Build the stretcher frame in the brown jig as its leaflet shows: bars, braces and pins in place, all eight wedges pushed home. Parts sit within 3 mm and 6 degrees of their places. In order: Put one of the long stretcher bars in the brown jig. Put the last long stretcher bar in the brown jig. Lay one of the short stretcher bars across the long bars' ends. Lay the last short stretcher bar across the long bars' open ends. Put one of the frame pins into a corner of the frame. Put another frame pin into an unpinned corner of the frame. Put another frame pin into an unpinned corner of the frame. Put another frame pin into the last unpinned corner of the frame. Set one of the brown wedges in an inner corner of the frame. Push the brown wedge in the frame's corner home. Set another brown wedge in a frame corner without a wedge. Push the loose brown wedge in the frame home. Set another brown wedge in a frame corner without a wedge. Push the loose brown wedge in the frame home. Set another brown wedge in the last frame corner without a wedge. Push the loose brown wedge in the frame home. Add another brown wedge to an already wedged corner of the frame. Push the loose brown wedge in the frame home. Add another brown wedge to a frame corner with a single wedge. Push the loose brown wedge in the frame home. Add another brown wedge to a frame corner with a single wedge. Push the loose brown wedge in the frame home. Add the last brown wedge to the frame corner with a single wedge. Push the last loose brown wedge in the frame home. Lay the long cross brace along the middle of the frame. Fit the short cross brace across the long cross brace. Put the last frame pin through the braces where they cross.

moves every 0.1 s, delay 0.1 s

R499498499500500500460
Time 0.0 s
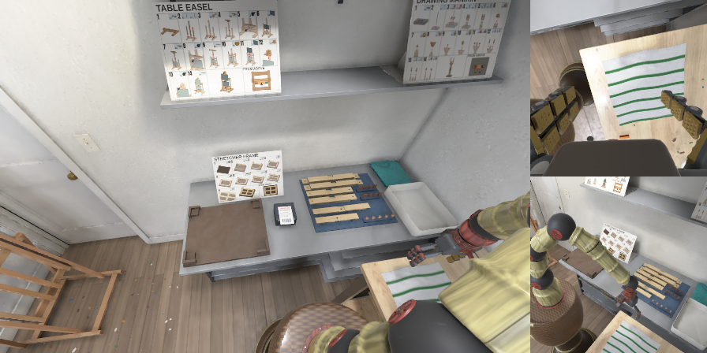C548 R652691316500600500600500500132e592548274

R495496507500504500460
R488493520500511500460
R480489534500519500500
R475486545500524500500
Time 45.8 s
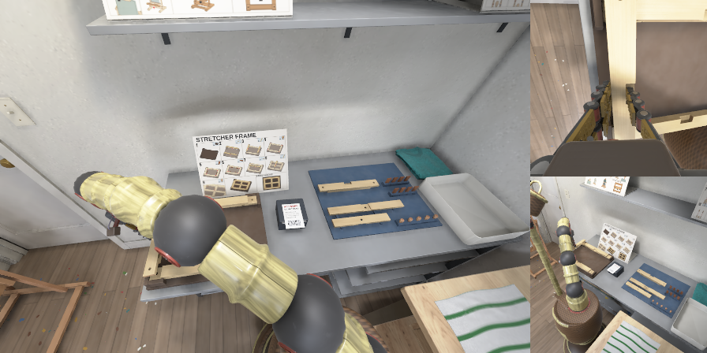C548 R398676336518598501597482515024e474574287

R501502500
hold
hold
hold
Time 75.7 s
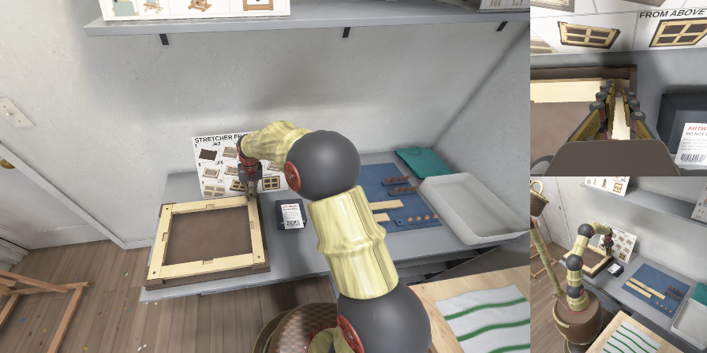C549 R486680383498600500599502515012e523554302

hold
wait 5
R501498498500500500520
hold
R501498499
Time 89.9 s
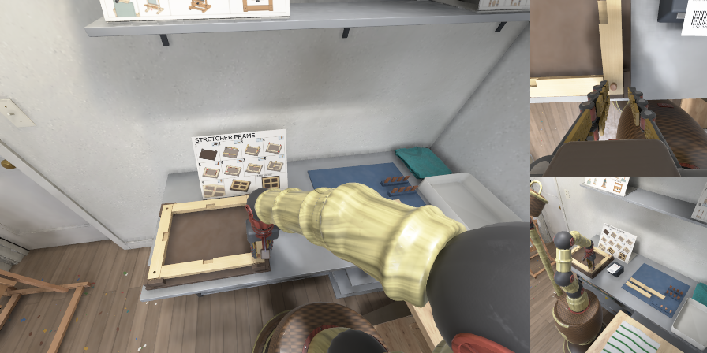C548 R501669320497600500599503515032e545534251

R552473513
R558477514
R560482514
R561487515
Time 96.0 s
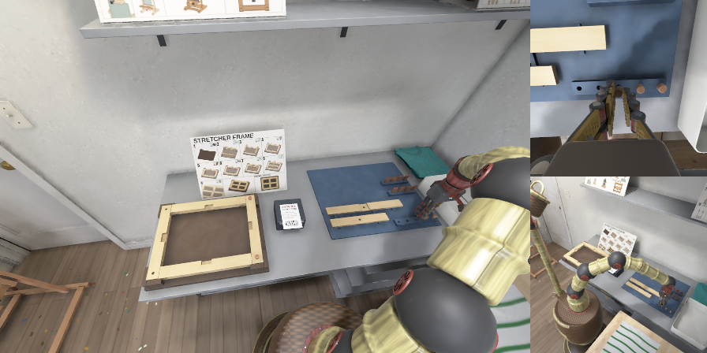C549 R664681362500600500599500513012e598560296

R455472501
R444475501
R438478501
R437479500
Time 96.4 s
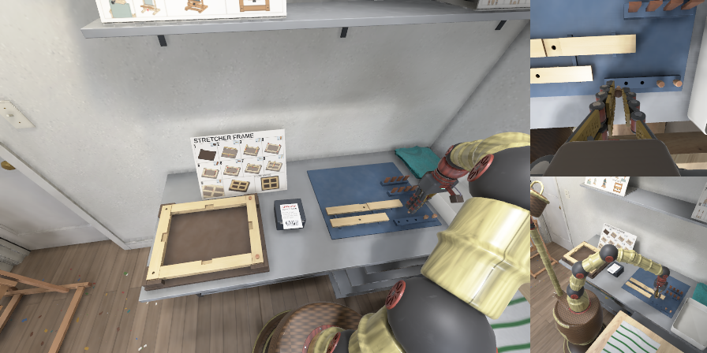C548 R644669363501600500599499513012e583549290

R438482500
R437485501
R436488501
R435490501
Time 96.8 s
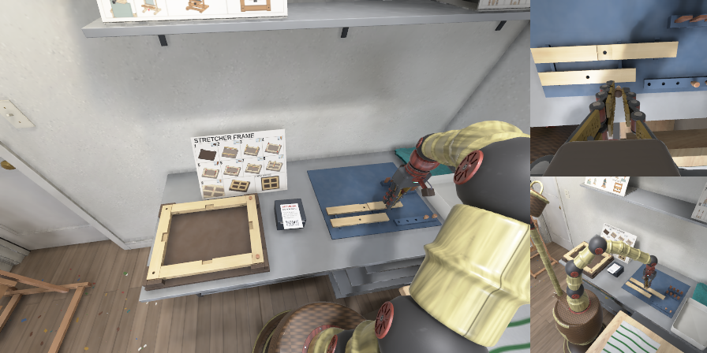C548 R617663364501600500599499513012e569542283

R435492501
R435494502500499501500
R435496502
R434497501
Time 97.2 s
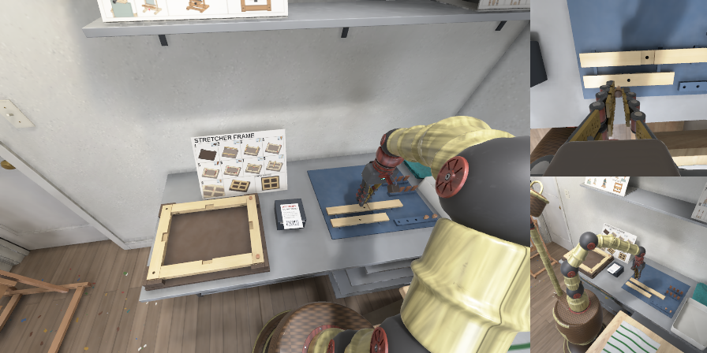C548 R593660365501600500599499514012e561539279

R434498501
R435499501
R436499501
R436499501
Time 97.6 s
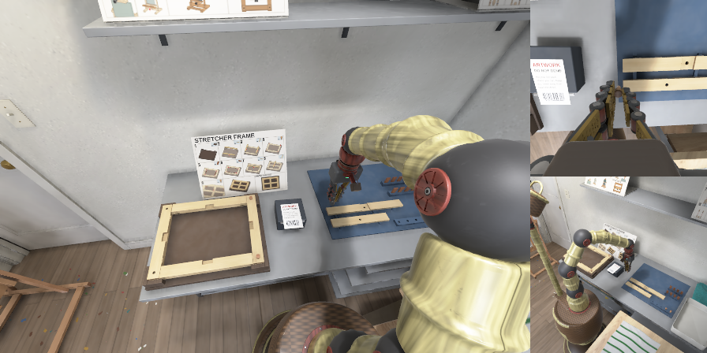C548 R561660365501600500599499514012e551537276

R435499501
R435499501
R435499502
R436499502
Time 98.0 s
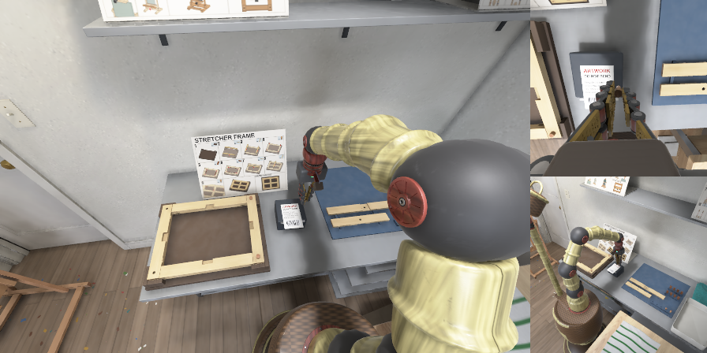C548 R533660366501600500599499514012e543538277

R436499502500500501500
R436499501
R435499501
R436499501
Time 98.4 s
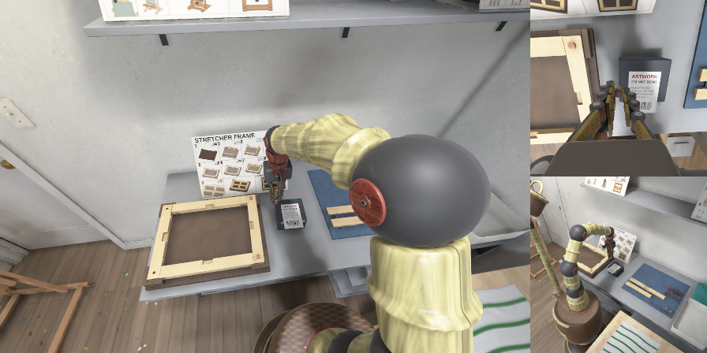C548 R505660367502600500599498514012e534540282

R436499502
R436500502
R435500502
R435500502
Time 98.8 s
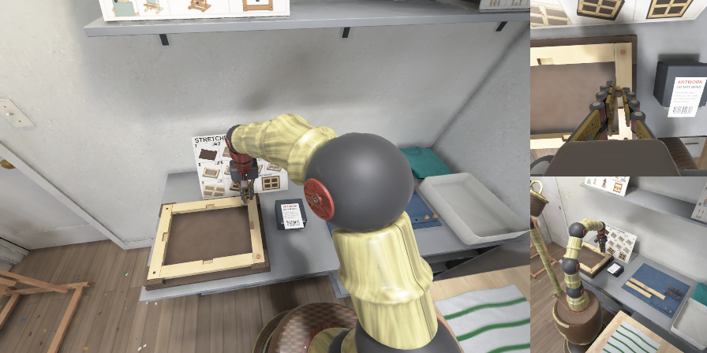C548 R477660367501600499599499514012e522545288

R436500502
R436501501
R436503501
R436504502
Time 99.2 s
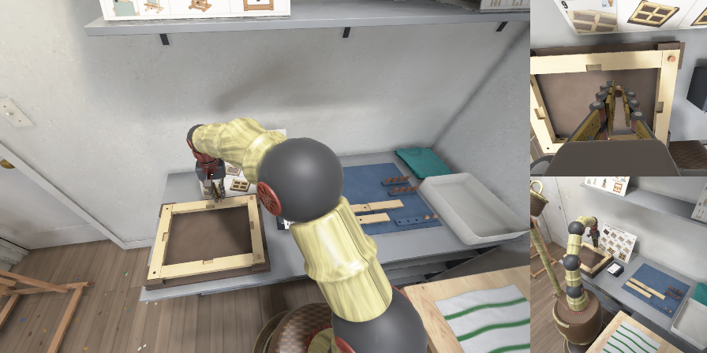C548 R452660368501600499599499514012e511550292

R436505502
R436506501
R436508501
R437509502
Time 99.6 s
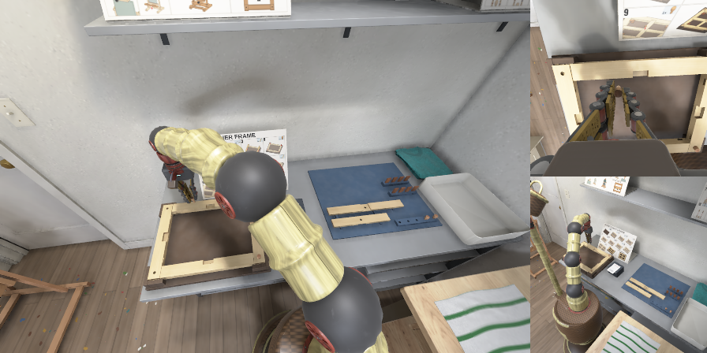C549 R421663369501600499599499514012e491566300

R440510502
R447511501
R466516500
R486519500
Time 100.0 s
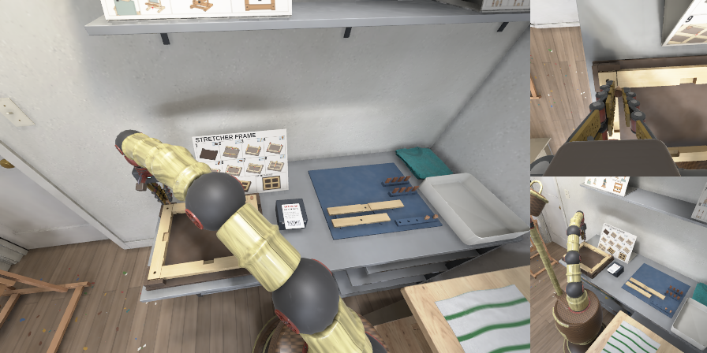C549 R397668369501600499599499514012e477583304

R498511500
R502502499
hold
hold
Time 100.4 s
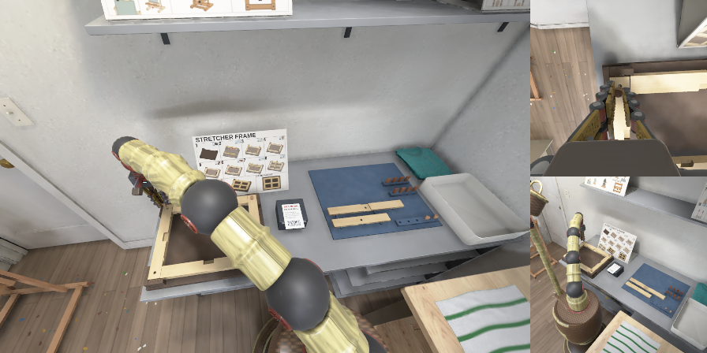C549 R395672370500600500599500514012e476584304

hold
hold
R503498499
hold
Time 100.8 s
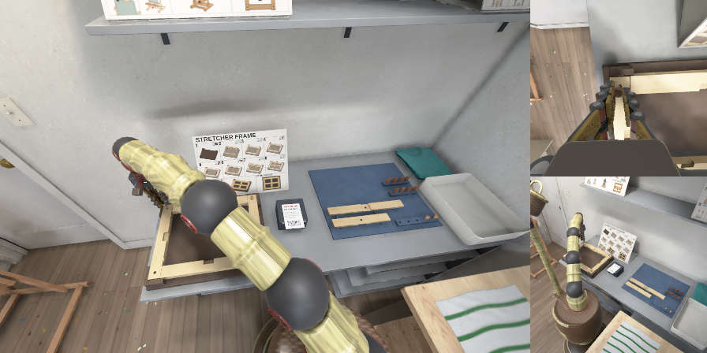C549 R395673370500600499599500514012e476584304

hold
hold
R503502498
R503506497
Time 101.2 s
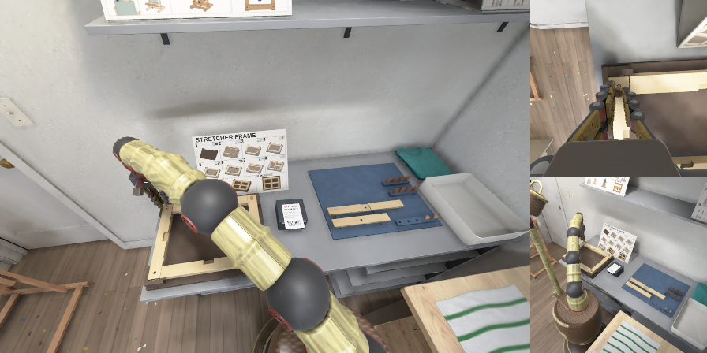C549 R395673370500600500599500514012e476584304

R503506498
R501504499
R501505499
R502507499
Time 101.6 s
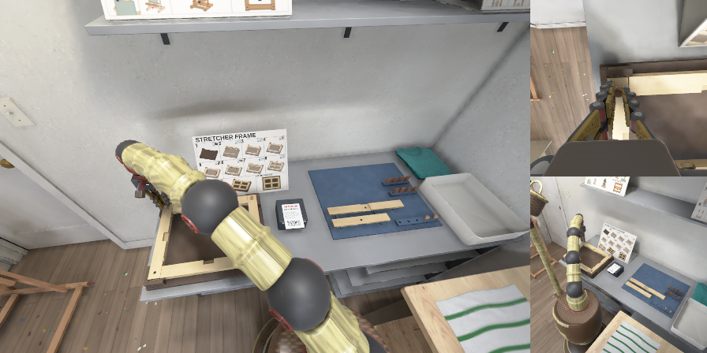C549 R396676370500600499599500514012e476585305

R502508499
R502508499
hold
hold
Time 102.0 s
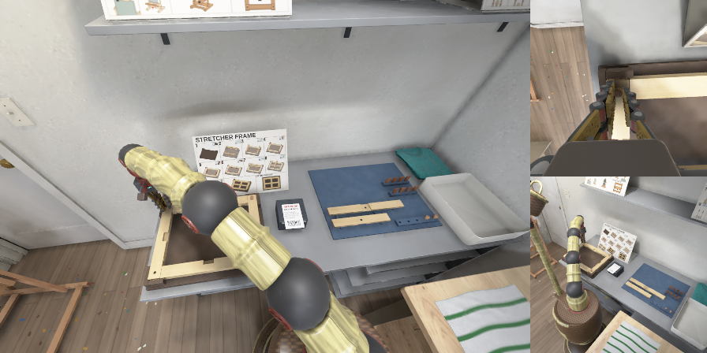C549 R396680370500600499599500514012e476586305

R501499498
hold
R501499498500499500520
hold
hold
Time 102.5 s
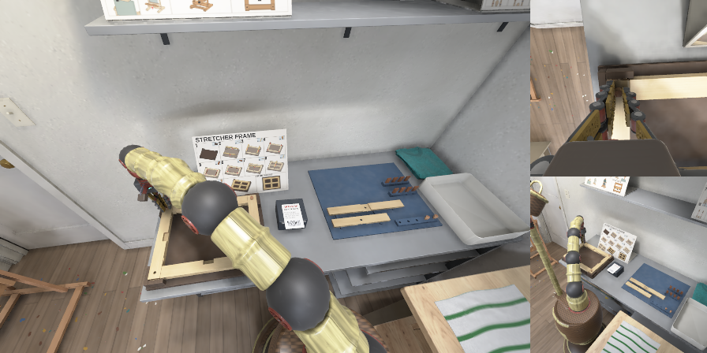C549 R396680370500600500599500515012e475586305

R502499499
hold
hold
hold
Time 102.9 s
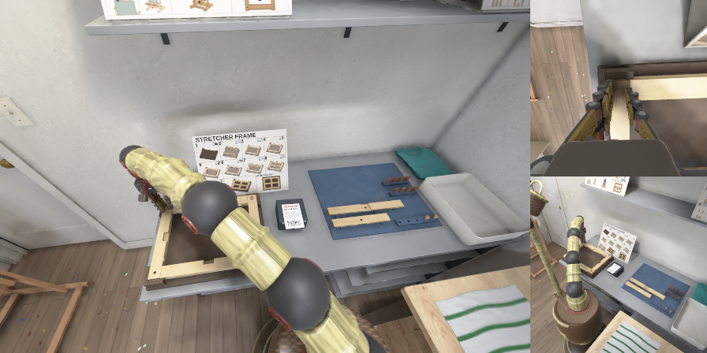C549 R396681370500600499599500515028e476586305

hold
R501495499
R501484499
R505472499
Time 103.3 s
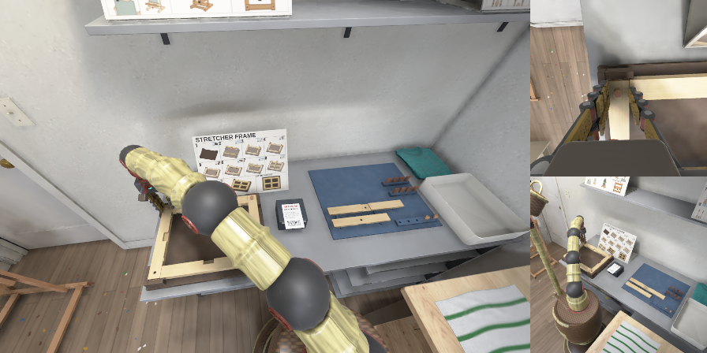C549 R396680370500600499599500515032e476585305

R519468498
R535471498
R550475498
R559478498
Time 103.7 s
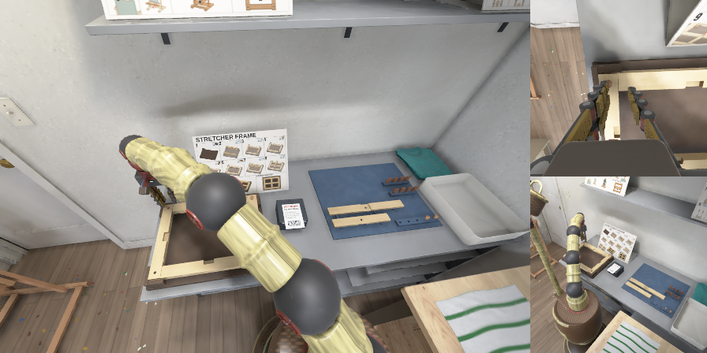C549 R404669369500600500599500515032e482575302

R562481498
R562482498
R563484498
R563486498500501499500
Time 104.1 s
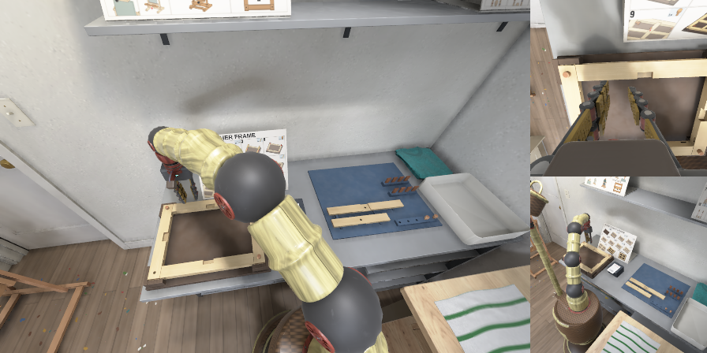C548 R429661369499600500599501515032e499558297

R564489498
R564491498
R564493498
R565494498
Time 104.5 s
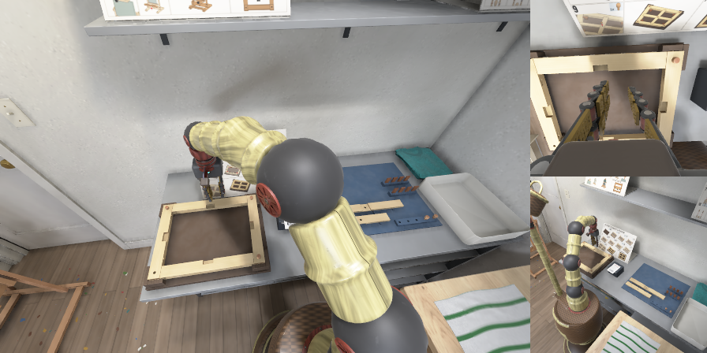C548 R456657368499600500599501514032e515548290

R565495498
R565496498
R564498498
R564498498
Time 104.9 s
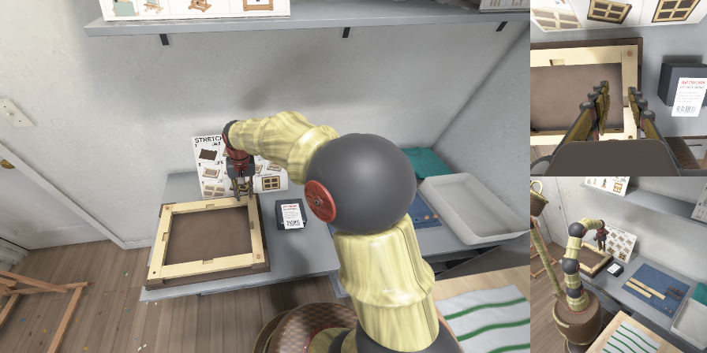C548 R484656368499600500599501514032e529542284

R565498498
R566498498
R565498499
R565498499
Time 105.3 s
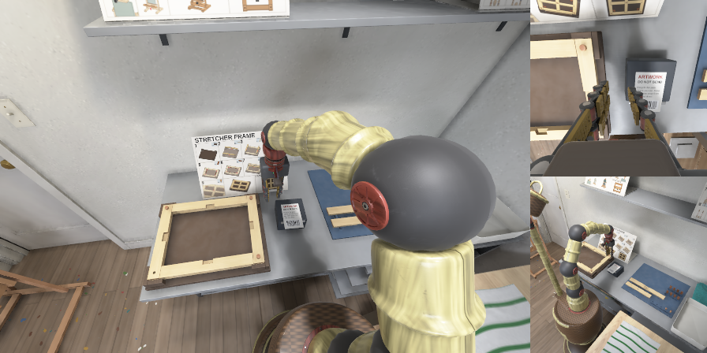C548 R515656367499600500599501514032e541538277

R565499499
R565499498
R565498498
R566498499
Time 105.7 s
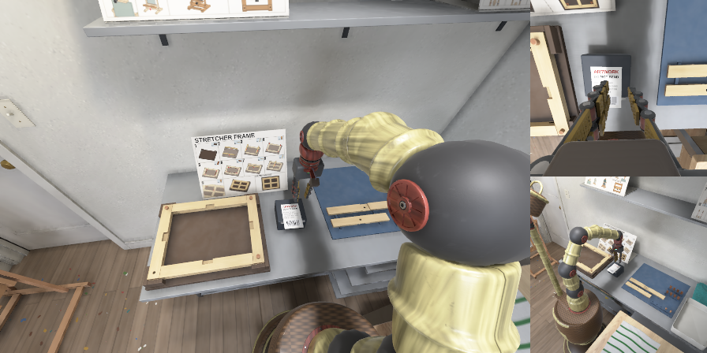C548 R542656366499600500599501514032e548537274

R566498499
R565498499
R565498499
R566499498
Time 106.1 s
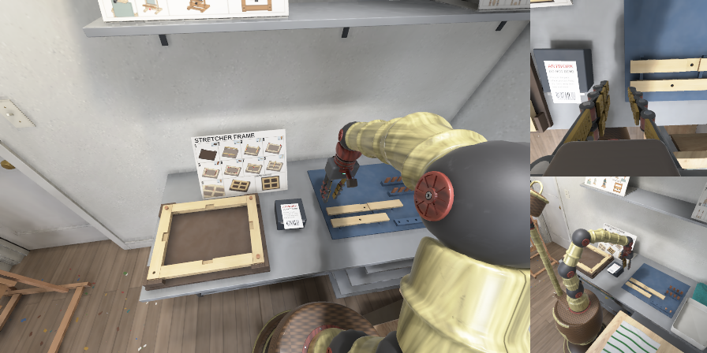C548 R570656366499600500599501514032e555537276

R566499498
R566499499
R565501499
R565503499
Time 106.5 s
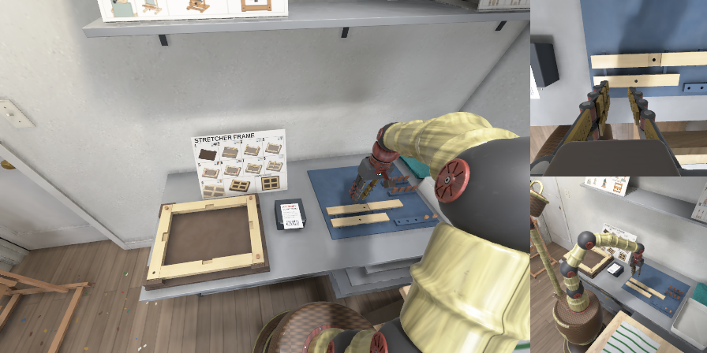C548 R598656365499600500599501514032e564540280

R565505498500501499500
R564507498
R564510499
R563513499
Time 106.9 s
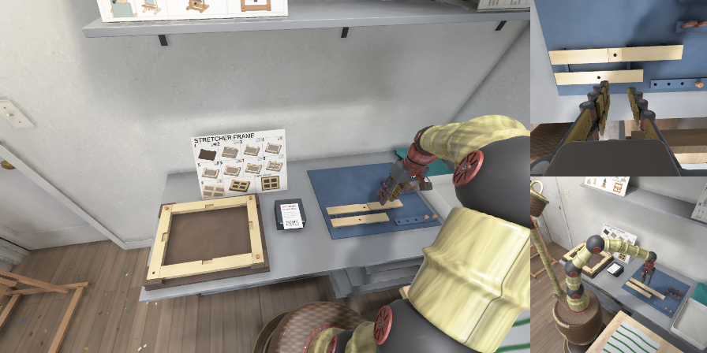C548 R625659365498600500599501513032e577545287

R562517498
R560520498
R560522499
R559523499
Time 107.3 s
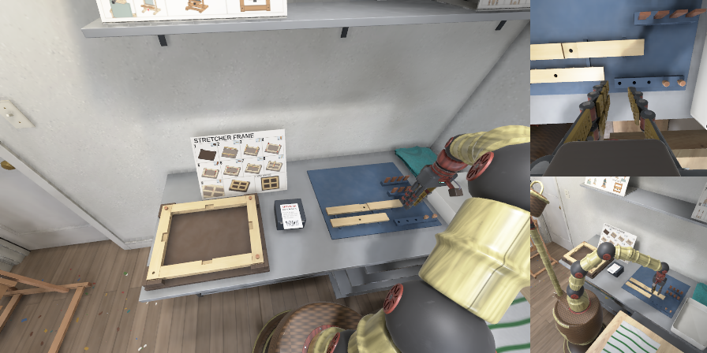C548 R652667364499600500599501513032e593555294

R555524498
R549524498
R532523499
R514520500
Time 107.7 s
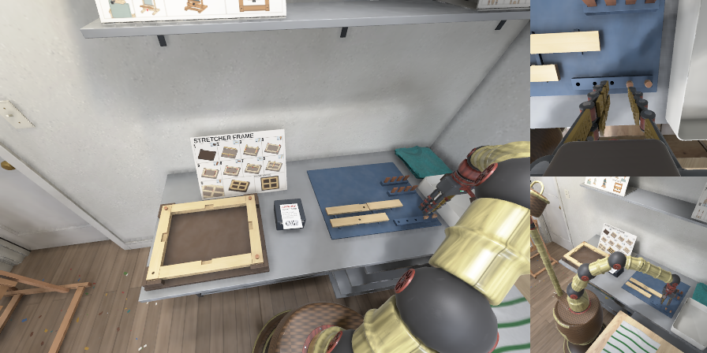C549 R674678363499600500599501513032e606566298

R503511500
hold
R500498500500500499500
hold
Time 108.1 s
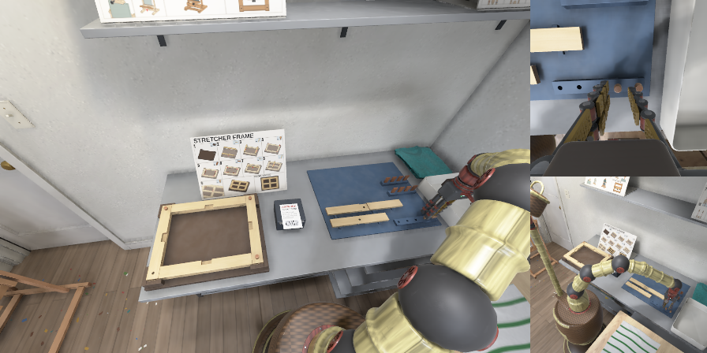C549 R676683363500600500599500513032e607568299

R499500500
R499504499
R498510499
R498511499
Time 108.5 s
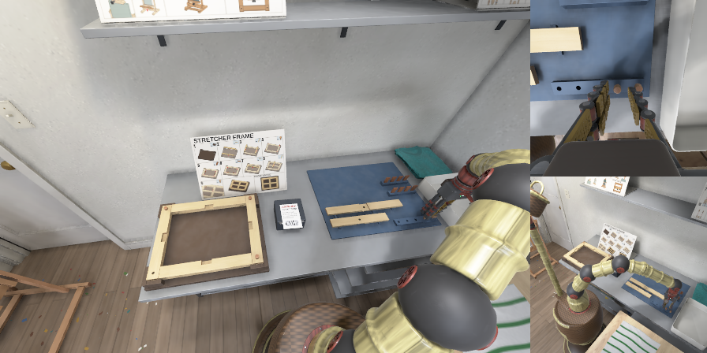C548 R676685364500600500599500513032e607569300

R498509499
R498504499
hold
hold
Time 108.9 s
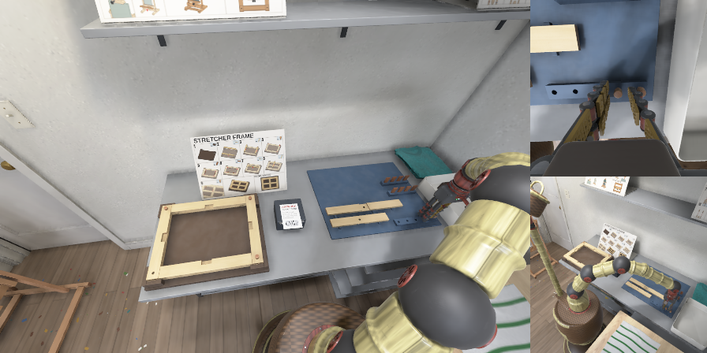C549 R675689364500600500599500513032e608570300

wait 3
R498498499
R497498499
hold
hold
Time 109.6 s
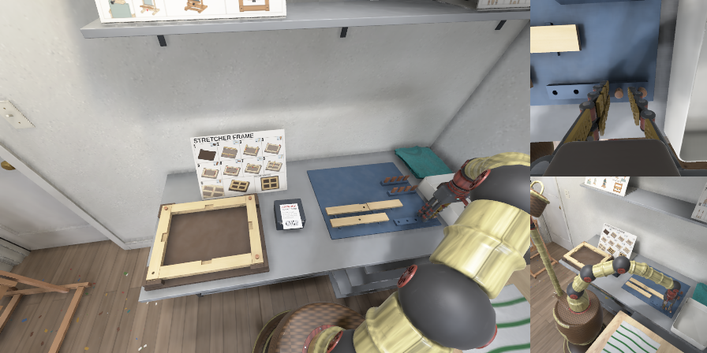C548 R675689364500600500599500513032e607570300

hold
R499498499500500500468
hold
hold
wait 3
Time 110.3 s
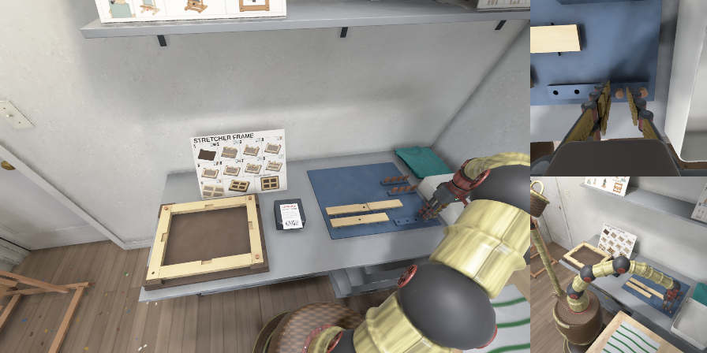C548 R675689364500600500599500513021e607570300

hold
hold
hold
hold
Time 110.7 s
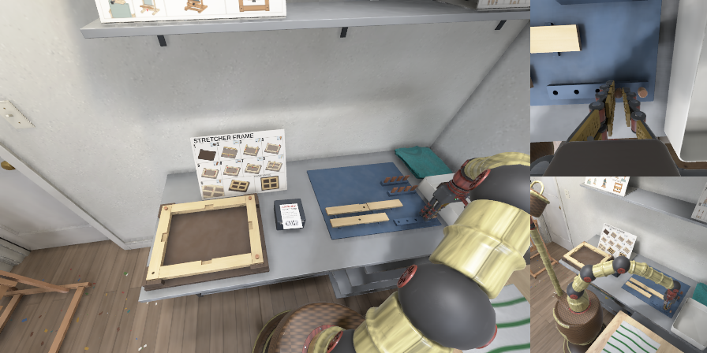C548 R675689364500600500599500513012e607570300

hold
hold
R498483499
R496469498
R484463496
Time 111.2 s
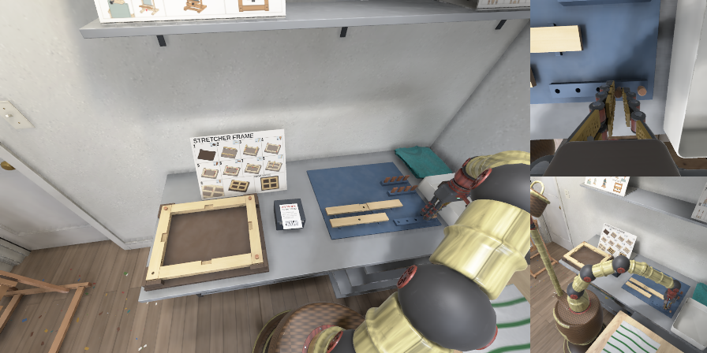C549 R674682363500600500599500513012e605567298

R469468492
R454472490
R444475487
R438478486
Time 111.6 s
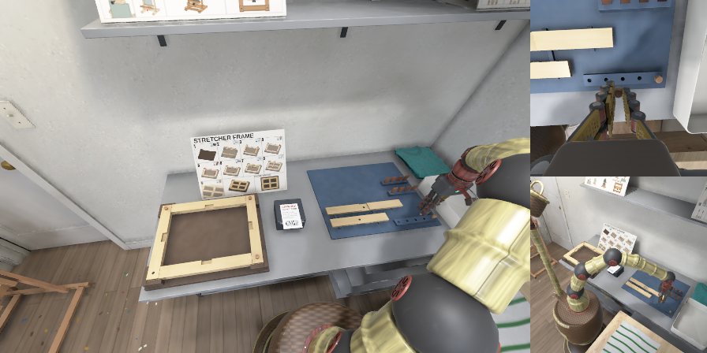C548 R659672360501600500599499513012e596557294

R438479486
R437482485
R437484485
R436488485
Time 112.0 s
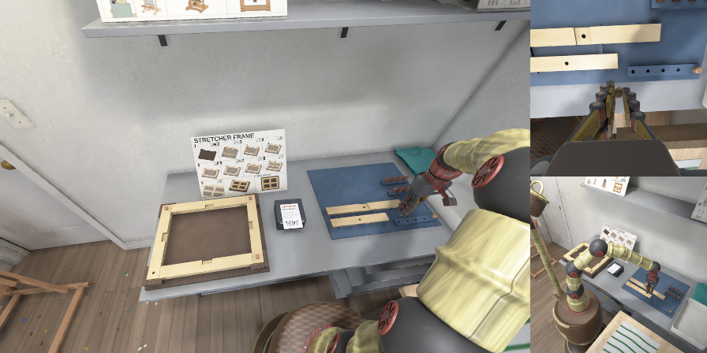C548 R629663354501600500599499513012e575543280

R435490486
R435492486
R435494485
R435496485
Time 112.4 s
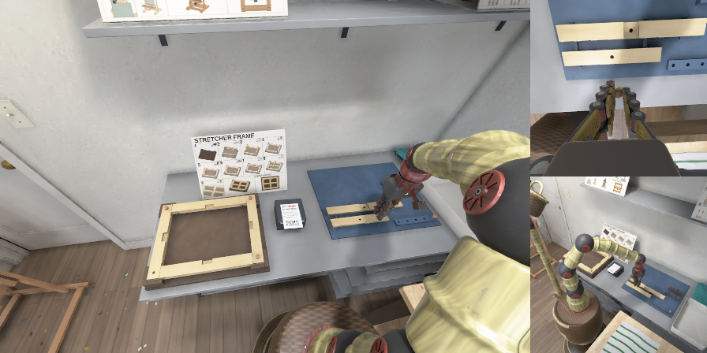C548 R602660348501600500599499513012e561537269

R435497485
R435498485
R435499485500499501500
R435499486
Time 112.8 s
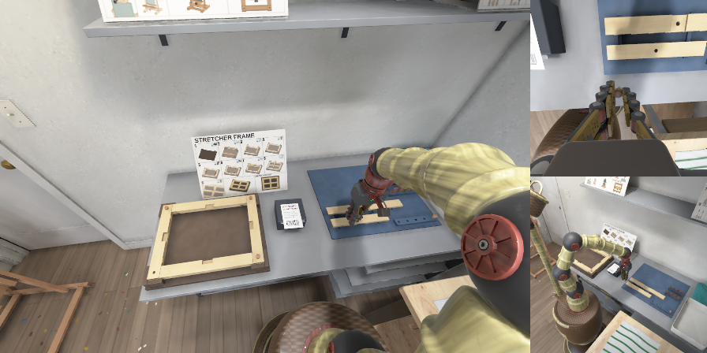C548 R574660342502600500599498514012e552534257

R435498486
R435498486
R435499486
R436499485
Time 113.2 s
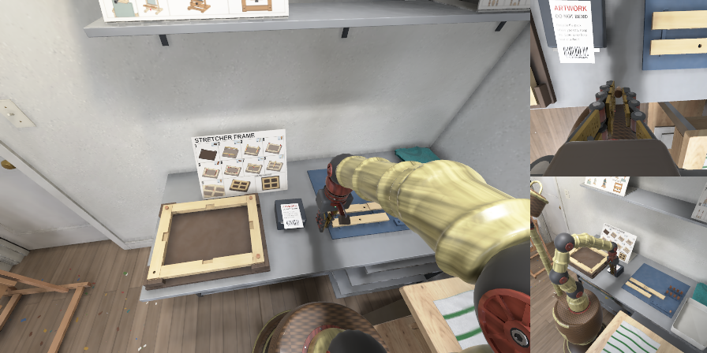C548 R549660337502600500599498514012e549533250

R436499485
R435499485
R435499486
R435499486
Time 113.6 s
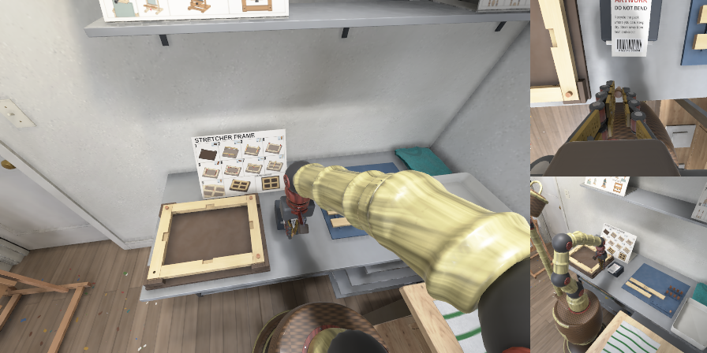C548 R518660330502600500599498514012e547533249

R435499486
R435498486
R435499485
R435499485
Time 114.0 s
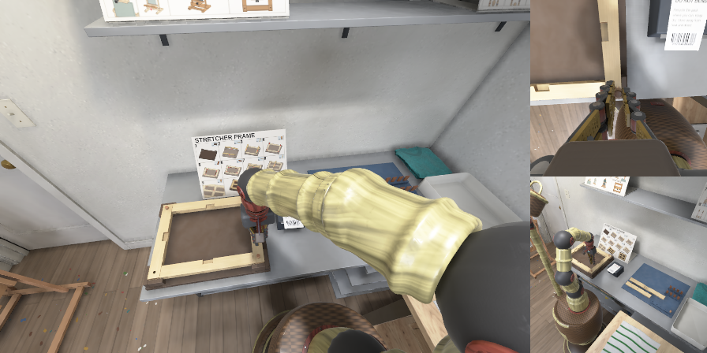C548 R490660324502600500599498514012e541534254

R435500485
R435501486
R436501486
R436502485
